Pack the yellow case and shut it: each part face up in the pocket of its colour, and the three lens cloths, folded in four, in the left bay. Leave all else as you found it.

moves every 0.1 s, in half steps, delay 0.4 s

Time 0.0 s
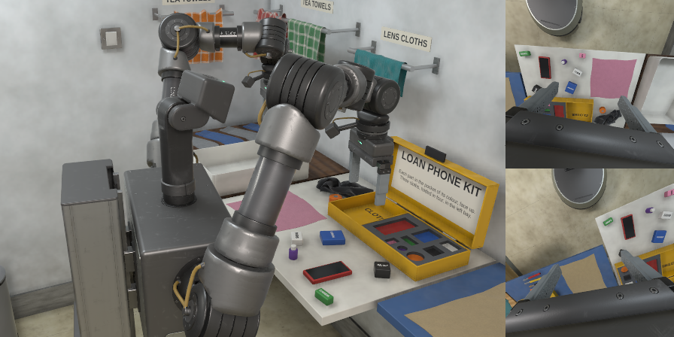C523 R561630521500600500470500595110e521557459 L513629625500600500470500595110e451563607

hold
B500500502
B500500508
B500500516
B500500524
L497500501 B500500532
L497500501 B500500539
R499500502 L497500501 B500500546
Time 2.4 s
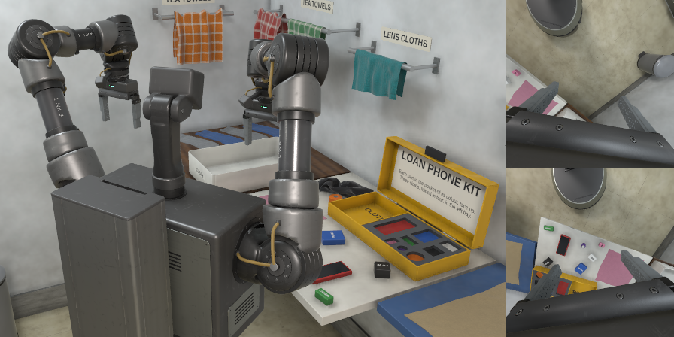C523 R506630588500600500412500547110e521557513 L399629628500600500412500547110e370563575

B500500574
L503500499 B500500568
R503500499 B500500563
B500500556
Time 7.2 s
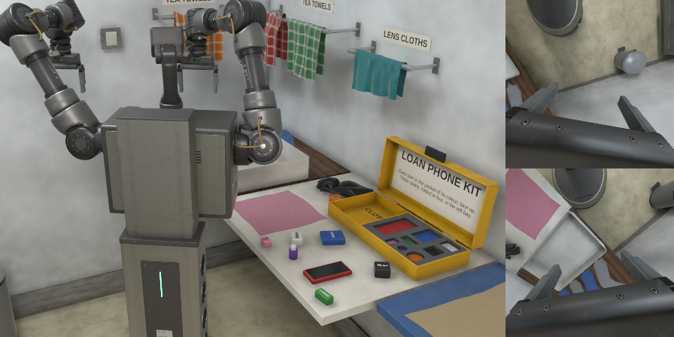C523 R452629721500600500400500510110e492557661 L337629718500600500400500510110e329563652

B500500416
B500500415
B500500414
B500500413
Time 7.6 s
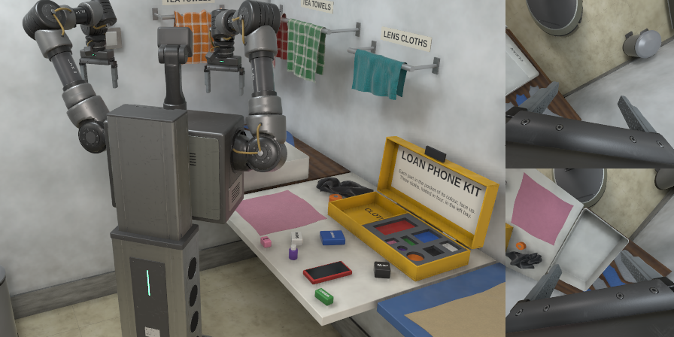C523 R476630717500600500405500531110e502557649 L363629738500600500405500531110e340563674

B500500414
B500500416
B500500419
B500500422
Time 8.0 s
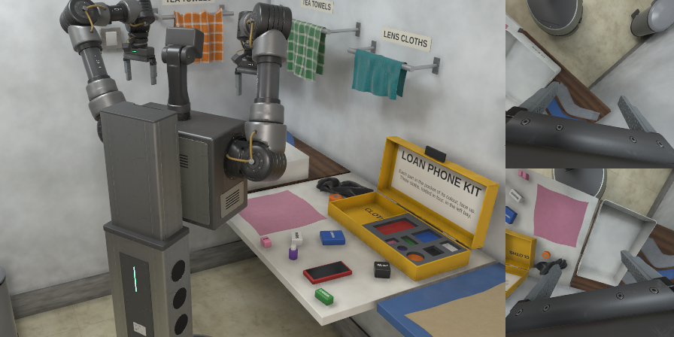C523 R502630705500600500415500553110e510557633 L398629753500600500415500553110e359563697

B500500428
B500500433
B500500439
B500500446
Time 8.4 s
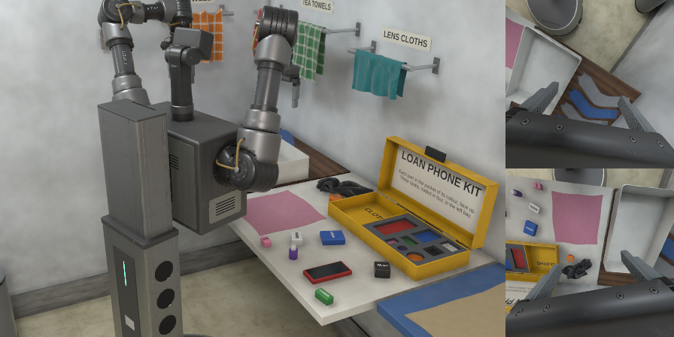C523 R523630687500600500430500572110e514557616 L434629759500600500430500572110e384563714

L497500501 B500500453
B500500461
L497500501 B500500468
R499500502 B500500477
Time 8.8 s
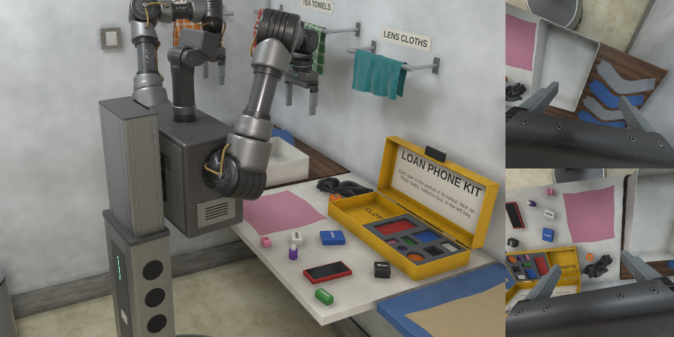C523 R537630670500600500445500584110e514557601 L463629757500600500445500584110e406563723

R499500502 L497500501 B500500487
R496500503 L496500500 B500500495
R496498503
hold
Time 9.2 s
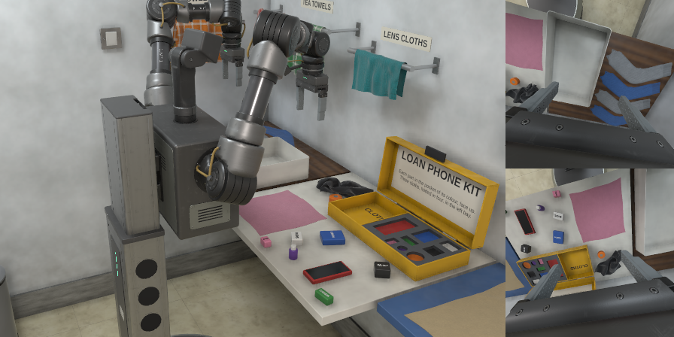C523 R543630659500600500455500589110e513557592 L479629754500600500455500589110e420563726

hold
hold
hold
L500496500
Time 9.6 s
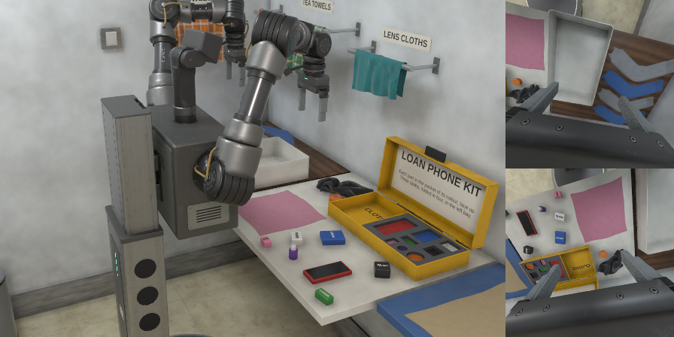C523 R543630658500600500456500590110e512557591 L480629754500600500456500590110e422563727

Re504494500 L500492500e500492500
R500502500e506488501 L500488500e499486502
Re509484500 L501482498e499482502
Re511482501 L498478499e500478500
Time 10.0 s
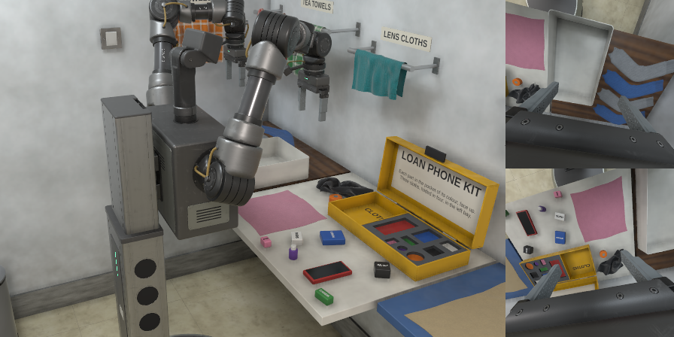C523 R543630658500600500456500590110e512557591 L480629754500600500456500590110e422563727

Re511478501 L500472500e500472500
Re512472502 L500468500e499468502
Re516470504 L500464500e499464502
Re518470505 L498462499e499462502
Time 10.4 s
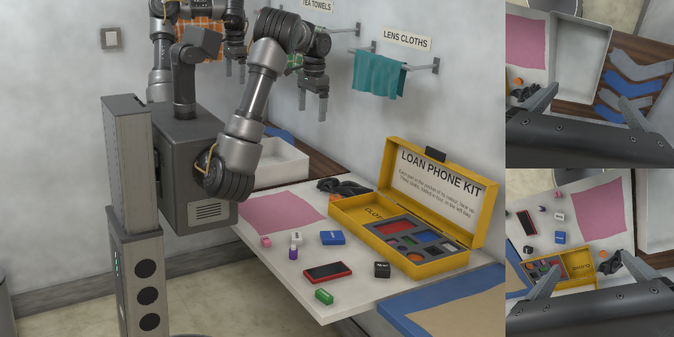C523 R543630658500600500456500590110e513555591 L480626754500600500456500590110e422560727

Re518468505 L500458500e500458500
Re517468507 L501456498e500456500
Re518466508 L501454498e501454498
Re517468510 L500454500e501456498
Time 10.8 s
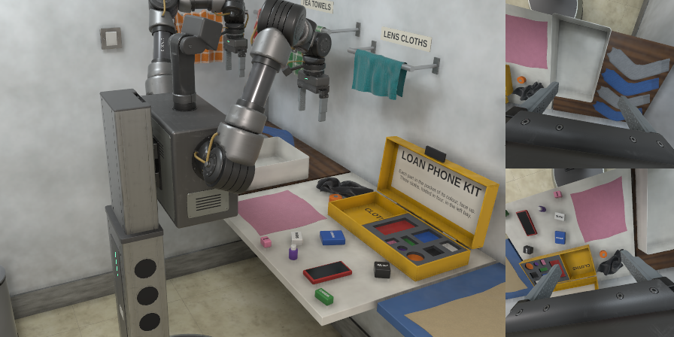C523 R543630658500600500456500590110e516550592 L480619754500600500456500590110e422554727

Re517468510 L500454500e501456498
Re517470510 L500454500e501456498
Re516470512 L500454500e501454498
Re516470512 L498454499e500456500
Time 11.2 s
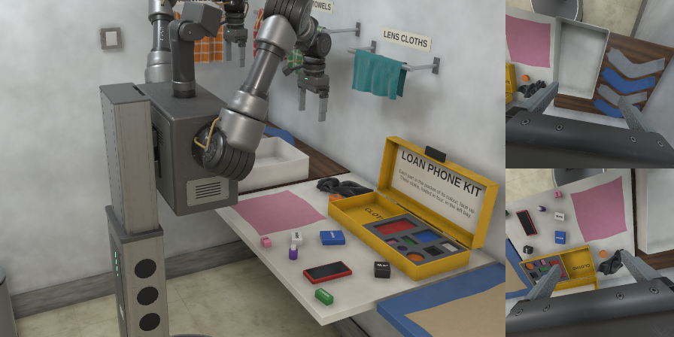C523 R543630658500600500456500590110e519543593 L480610754500600500456500590110e422545727

Re516470512 L499456497e500456500
Re515472513 L500460500e499458502
R500498500e515472513 L500464500e498460503
Re514474512 L500466500e497464505
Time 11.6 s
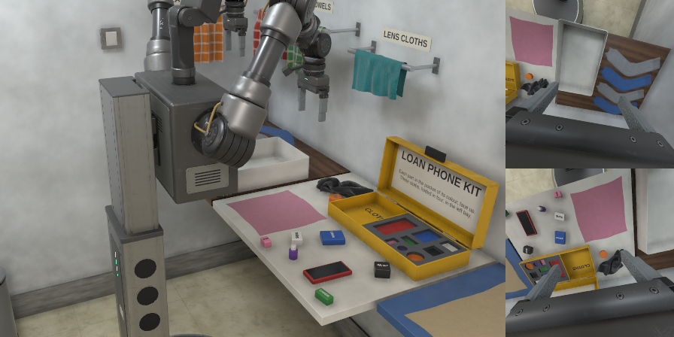C523 R543630658500600500456500590110e523537595 L480600754500600500456500590110e422536726

Re512478511 L500470500e498468503
Re509484508 L500474500e500474500
Re508488507 L500480500e500480500
L501482498e501484498
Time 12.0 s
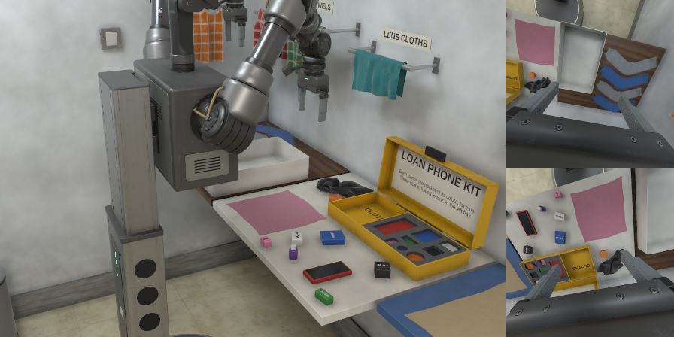C523 R543630658500600500456500590110e526531598 L480592754500600500456500590110e422527726

L501488498e500490500
hold
hold
hold
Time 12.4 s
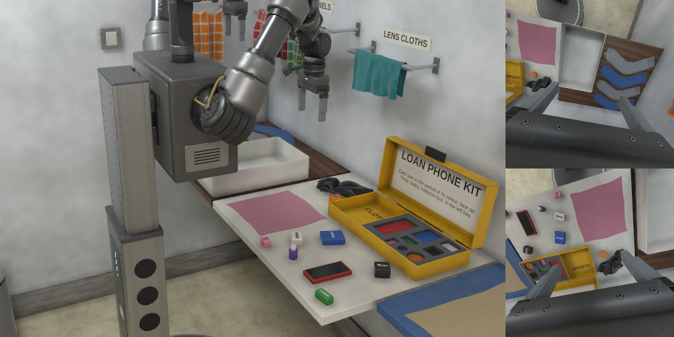C523 R543630658500600500456500590110e528528600 L480588754500600500456500590110e422522727

R502502497500508500500e516506493 L500498500
R505508491500516500500e529512489
R508514486501526503500
R512518484501532503500
R512520484502536501500
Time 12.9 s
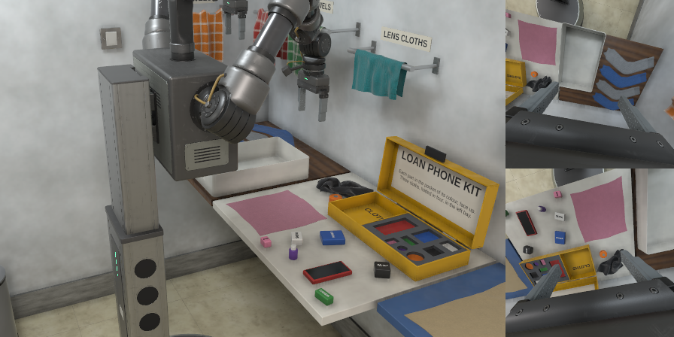C523 R543630658500600500456500590110e529527601 L480587754500600500456500590110e422520727

R511520485500536500500
R511520485499536502500e535518487
R512518484501536503500e542524482
R512520484501536503500e540522481
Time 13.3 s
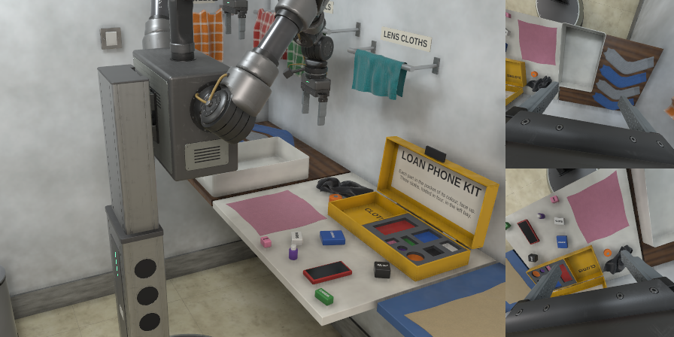C523 R545632656499600500472499596110e535529598 L480586754500600500456500590110e422520727

R513520482502538501500
R512520484502536501500
R509520484499536502500
R511520485499536502500
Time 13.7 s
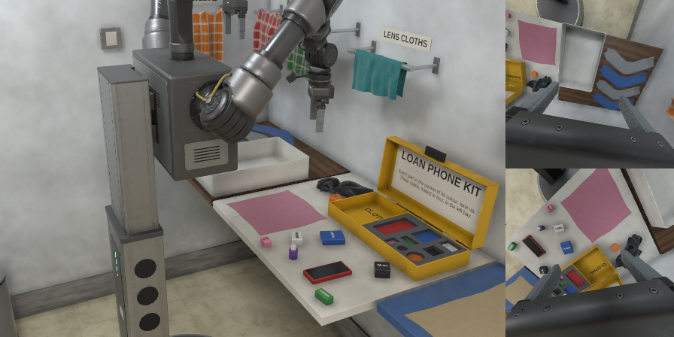C523 R547637653498600501497499600110e542533596 L480586754500600500456500590110e422520727

R511520485502536501500
R512520484502536501500
R513520482501536503500
R512520484499536502500
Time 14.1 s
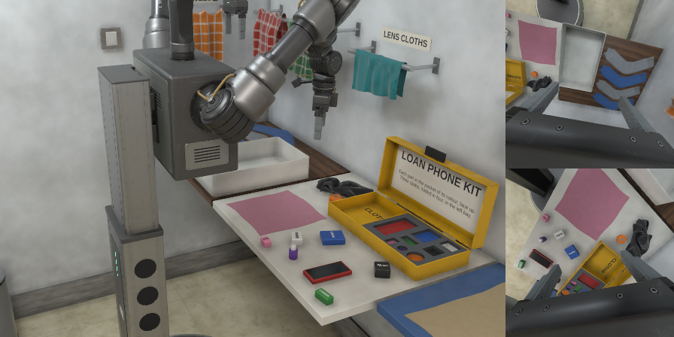C523 R549641649497600502523499597110e548537593 L480586754500600500456500590110e422520727

R511520485499536502500e525524484
R511520485502536501500e532530479
R512520484502536501500e531530478
R514520483502536501500
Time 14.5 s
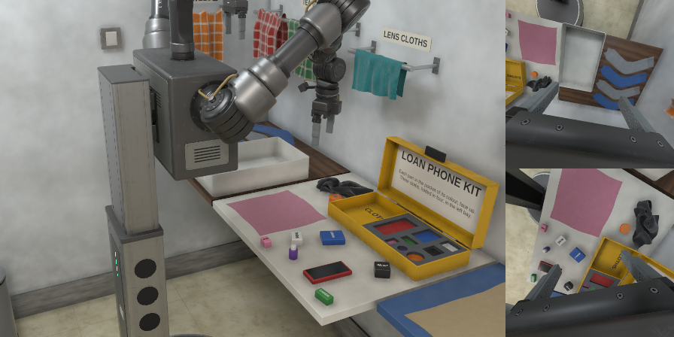C523 R552645646497600503547498588110e552540590 L480586754500600500456500590110e422520727

R513520485499536502500
R511520485499536502500
R511520485501534503500
R509516489502528501500
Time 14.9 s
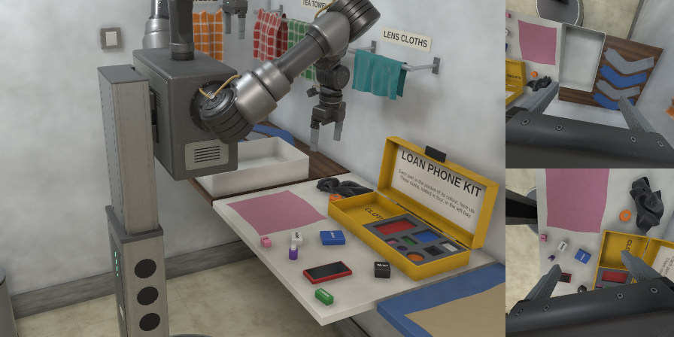C523 R554649643497600505568499573110e558546586 L480586754500600500456500590110e422520727

R506510490500520500500
R503504495500510500500
hold
hold
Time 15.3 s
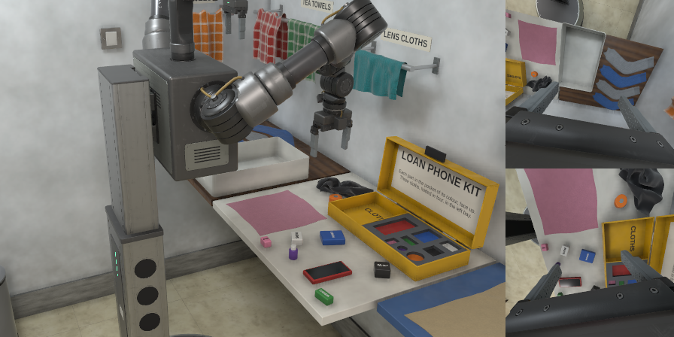C523 R557654640497600506585500553110e562550583 L480586754500600500456500590110e422520727

hold
hold
R502504497500508500500
R502508492501516498500
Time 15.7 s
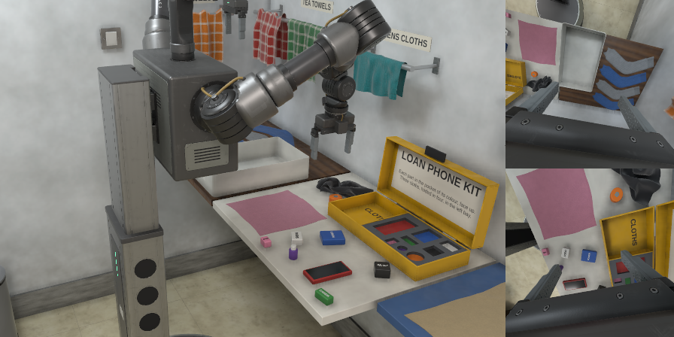C523 R558655639497600506589500545110e563551582 L480586754500600500456500590110e422520727

R503514490503524499500
R506516490503530499500
R506518490502532501500
R504516489503532499500
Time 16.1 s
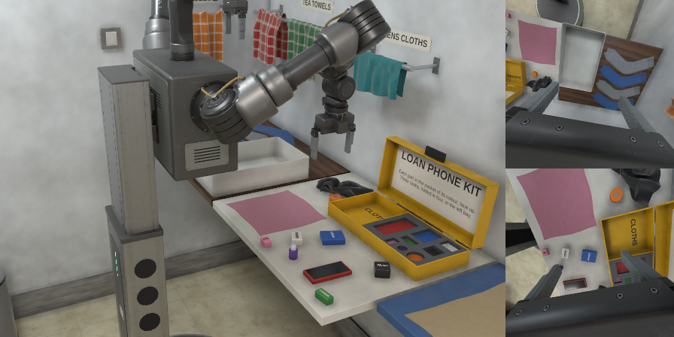C523 R558655639497600506590500544110e563551582 L480586754500600500456500590110e422520727

R504516489503532499500e508508491
R505516487503534499500e508508491
R507518488503534499500e509514492
R507518488503534499500e510514490
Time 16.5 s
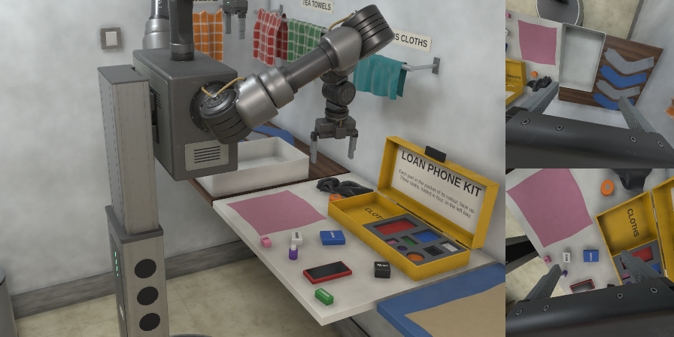C523 R559658637499600508597499525110e566554579 L480586754500600500456500590110e422520727

R507518488503532499500e509516492
R505518487503532499500e508512491
R505518487503534499500
R507516488503534499500
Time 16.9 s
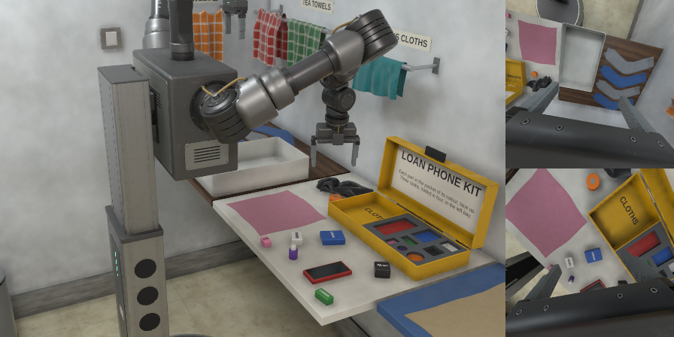C523 R560662634501599510600498502110e568556577 L480586754500600500456500590110e422520727

R507516488503532499500
R505518487503532499500
R505518487503534499500
R507518488503534499500e512524491
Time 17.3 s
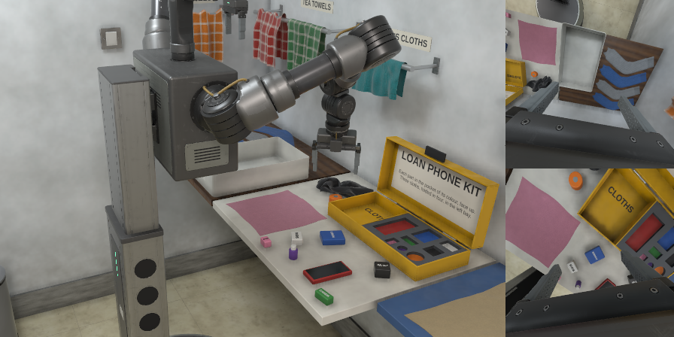C523 R561666632504599511598498478110e569559576 L480586754500600500456500590110e422520727

R507518488503534499500e517534486
R505518487503532499500
R505518487503532499500
R505516487503532499500
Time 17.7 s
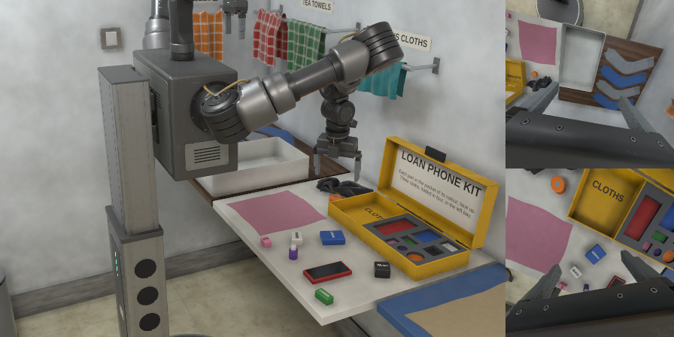C523 R562669629508599512590498456110e571563574 L480586754500600500456500590110e422520727

R503514490503526499500
R504508493503518499500
R502504497
R501502498500504500500
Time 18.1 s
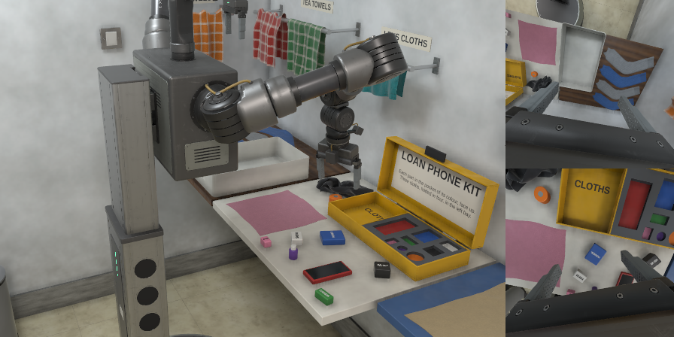C523 R564673627511599512577499436110e574568572 L480586754500600500456500590110e422520727

hold
hold
hold
R499510497500506500495
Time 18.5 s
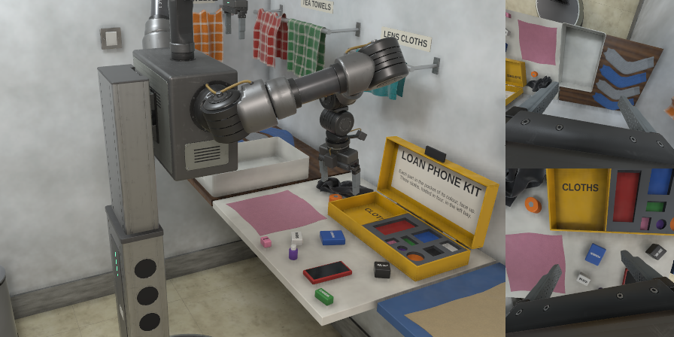C523 R564675625513598512567500426110e574570571 L480586754500600500456500590110e422520727

R497524494501516498500
R494542490501526498500
R492552489501532498495
R492556489501536498500
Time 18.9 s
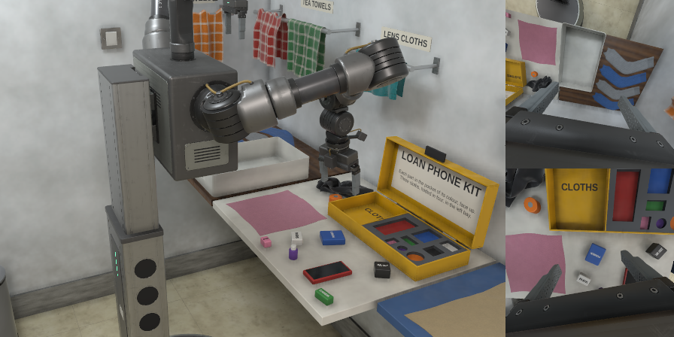C523 R564675625513598512566500425110e574570572 L480586754500600500456500590110e422520727

R492556486501536498495
R492554486501536498500e507562516
R490556485499536497495e506564517
R492556486501536498500
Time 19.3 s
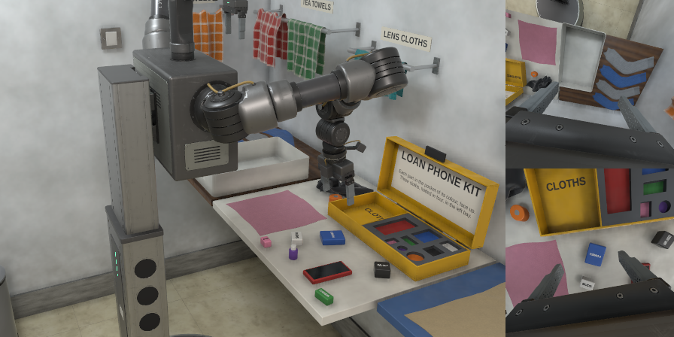C523 R563684623516598509551500414101e576576575 L480586754500600500456500590110e422520727

R491554488501534498495
R492544489501528498500
R495530493501520498495
R497514496500510500500
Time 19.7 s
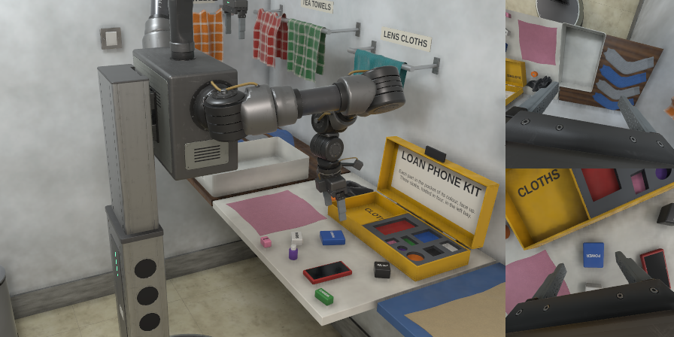C523 R561695621519598505527500404091e577588578 L480586754500600500456500590110e422520727

R498504499500504500497
R500500500
hold
hold
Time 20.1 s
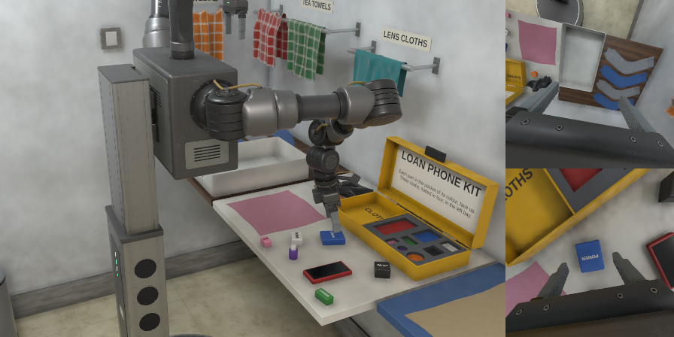C523 R560704619521598502509500400081e577597581 L480586754500600500456500590110e422520727

R500512500e500518496
R500526500e502542488
R500540500e501552489
R502548501
R499542502
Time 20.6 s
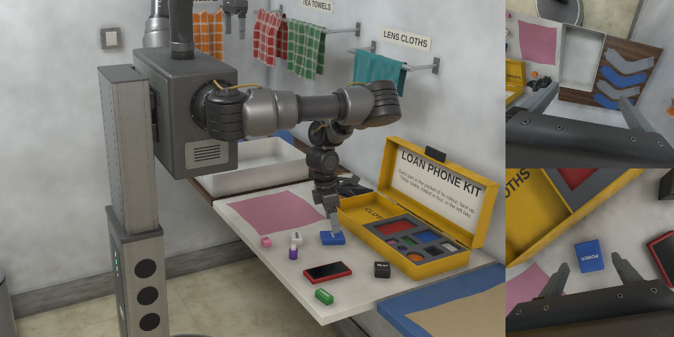C523 R560704619521598502508500400078e577597581 L480586754500600500456500590110e422520727

R497530501
R500514500
hold
hold
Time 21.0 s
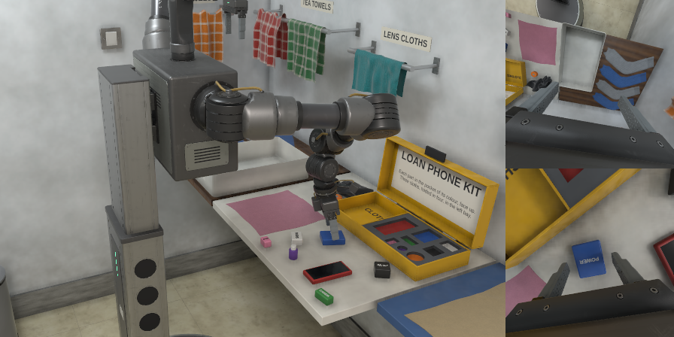C523 R560711619521598502508500400078e577606580 L480586754500600500456500590110e422520727

R500500500
hold
R500500500500500500495
hold
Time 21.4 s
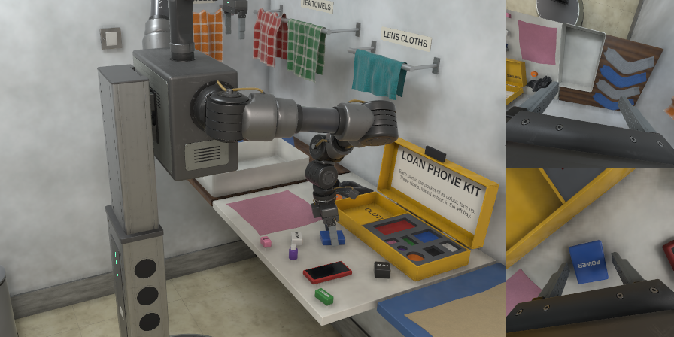C523 R560715619521598502509500400078e577610580 L480586754500600500456500590110e422520727

hold
R500500500500500500495
hold
R500500500500500500495
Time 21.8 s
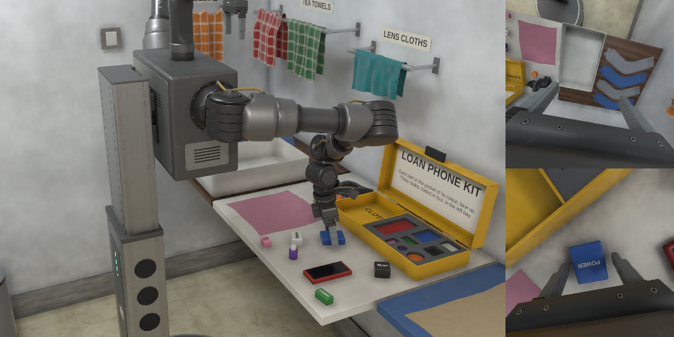C523 R560715619521598502509500400073e577610580 L480586754500600500456500590110e422520727

hold
R500500500500500500495
hold
R500500500500500500495
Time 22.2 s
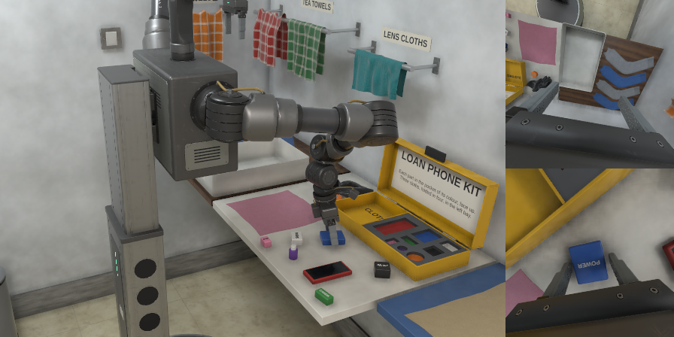C523 R560715619521598502509500400063e577610580 L480586754500600500456500590110e422520727

hold
R500498500500500500495
hold
hold
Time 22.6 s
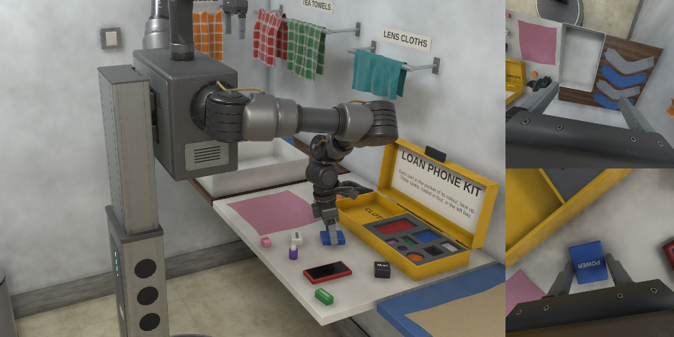C523 R560715619521598502509500400056e577610580 L480586754500600500456500590110e422520727

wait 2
R500480500
R500460500
R501436498
R506424497
R528428491500494500500e508434474
R552444486500488500500
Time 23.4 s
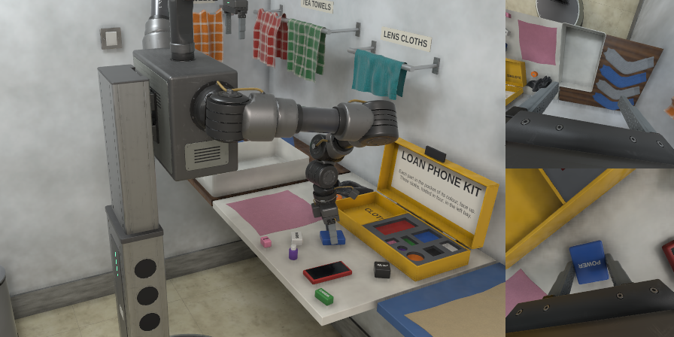C523 R560714619521598502509500400056e577609580 L480586754500600500456500590110e422520727

R570470477499486502500
R580488476500484500500
R584498474500482500500
R583498475501482498500
